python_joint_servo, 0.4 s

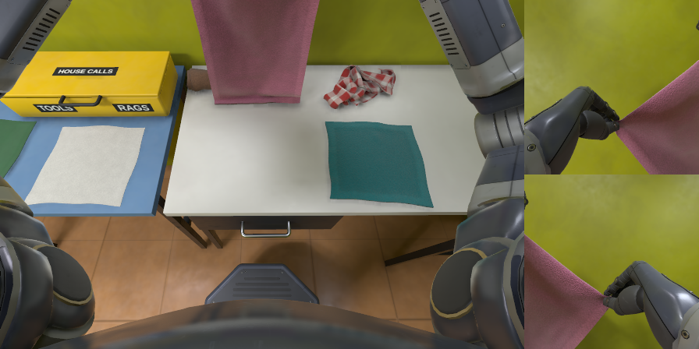R joints 33 81 -55 90 36 -56 34, 676 -114 1217, 65 18 -74, 71 19 68, 0, tips 15 37 125, 20 51 126, 3 50 126, -13 47 122, -28 49 109. L joints 42 88 -64 90 43 -48 40, 675 145 1217, 66 -17 -74, -71 18 -68, 0, tips 14 -39 125, 20 -52 126, 4 -51 126, -13 -47 121, -28 -49 109. Torso joints 558. Base. Head 0 62. Camera 99 0 1400, 47 0 -88, 0 -100 0
right.servo_j([0.581, 1.411, -0.951, 1.563, 0.629, -0.972, 0.597])
right.gripper.move(0.000)
right.move_thumb(0.015, 0.037, 0.125)
right.move_index(0.020, 0.051, 0.126)
right.move_middle(0.003, 0.050, 0.126)
right.move_ring(-0.013, 0.047, 0.122)
right.move_little(-0.028, 0.049, 0.109)
left.servo_j([0.741, 1.544, -1.116, 1.571, 0.755, -0.837, 0.702])
left.gripper.move(0.000)
left.move_thumb(0.014, -0.039, 0.125)
left.move_index(0.020, -0.052, 0.126)
left.move_middle(0.004, -0.051, 0.126)
left.move_ring(-0.013, -0.047, 0.121)
left.move_little(-0.028, -0.049, 0.109)
torso.move(0.558)
base.move(0.000, 0.000, 0.000)
head.move(-0.001, 1.083)

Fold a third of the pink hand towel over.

right.servo_j([0.657, 1.349, -0.977, 1.729, 0.653, -1.056, 0.617])
right.move_thumb(0.019, 0.070, 0.111)
right.move_index(0.019, 0.032, 0.118)
right.move_middle(0.004, 0.041, 0.121)
left.servo_j([0.825, 1.493, -1.130, 1.738, 0.769, -0.909, 0.723])
left.move_thumb(0.019, -0.071, 0.111)
left.move_index(0.019, -0.033, 0.118)
left.move_middle(0.005, -0.041, 0.121)
left.move_ring(-0.013, -0.047, 0.122)
head.move(-0.001, 1.081)
